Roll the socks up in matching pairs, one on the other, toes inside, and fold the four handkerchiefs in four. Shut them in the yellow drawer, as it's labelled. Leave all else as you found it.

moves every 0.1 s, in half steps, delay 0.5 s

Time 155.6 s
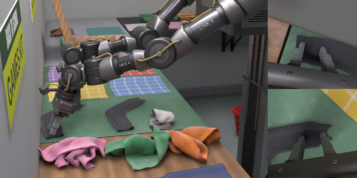C520 R441654631500600500557500582036e513593660 L429653573460591487470500595036e525582567

L500504502
hold
hold
R500504498500500500495 L500504500500500498495
R498504498 L500504502
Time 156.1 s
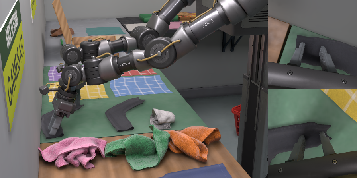C520 R441654631500600500557501582030e513593660 L429653573459591487470500595031e525582567

R498504498500500498494 L499502504500500500494
R497504495 L499502506
R497504495500500500495 L499504504500500500495
R497504495 L497504506
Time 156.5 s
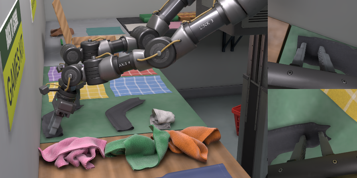C520 R441654631500600500557501582030e513593660 L429653573459591487470500595030e525582567

R497504495500500500496 L499502506500500498496
R497504495 L499504506
R497504495500500500497 L497504504500500500497
R497504495 L497502504
